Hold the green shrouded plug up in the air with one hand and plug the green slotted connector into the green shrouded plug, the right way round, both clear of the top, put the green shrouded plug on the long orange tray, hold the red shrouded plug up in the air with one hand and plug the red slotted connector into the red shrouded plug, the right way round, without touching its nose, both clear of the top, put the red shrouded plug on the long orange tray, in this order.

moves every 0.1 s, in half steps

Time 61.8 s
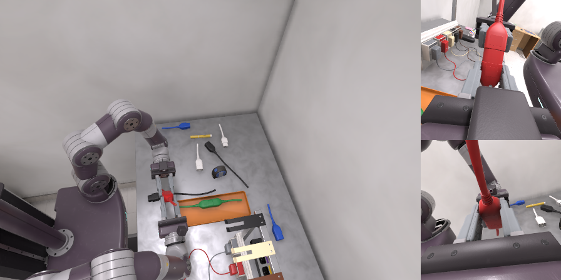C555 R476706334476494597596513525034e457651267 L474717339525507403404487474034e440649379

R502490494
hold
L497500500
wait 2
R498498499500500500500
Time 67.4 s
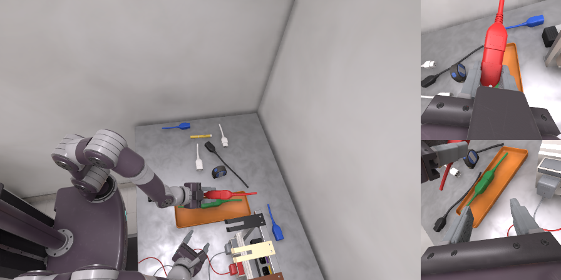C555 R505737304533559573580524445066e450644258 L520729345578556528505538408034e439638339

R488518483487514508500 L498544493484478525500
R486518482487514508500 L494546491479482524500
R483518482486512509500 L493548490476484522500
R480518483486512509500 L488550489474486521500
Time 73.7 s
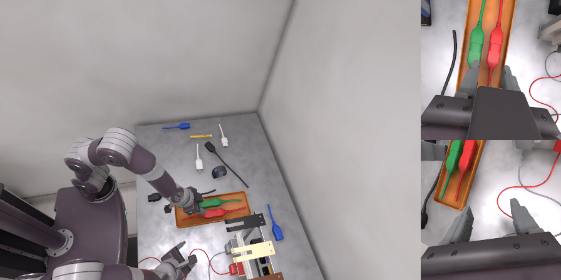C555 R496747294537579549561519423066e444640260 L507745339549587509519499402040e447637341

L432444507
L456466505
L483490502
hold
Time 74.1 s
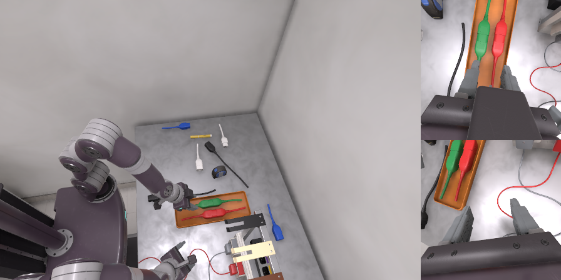C555 R496747294537579549561519423066e444640260 L500739340549587510519500402040e437630342

hold
hold
hold
hold
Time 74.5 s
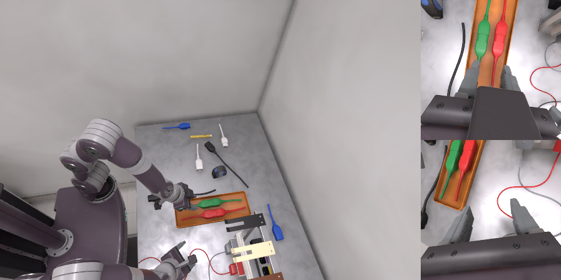C555 R496747294537579549561519423066e444640260 L500739340548587510519500402040e438630342

hold
hold
hold
hold
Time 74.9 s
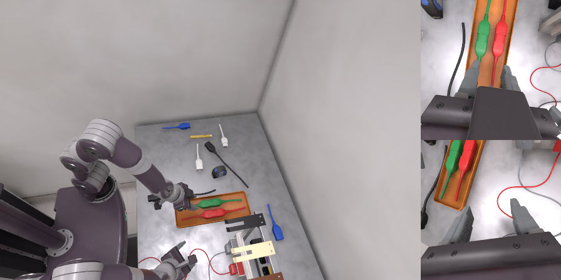C555 R496747294537579549561519423066e444640260 L500739340548587510519500402040e438630342

hold
hold
hold
hold
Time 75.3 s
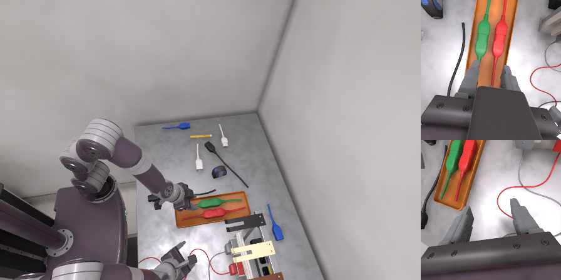C555 R496747294537579549561519423066e444640260 L500739340548587510519500402040e438630342

done
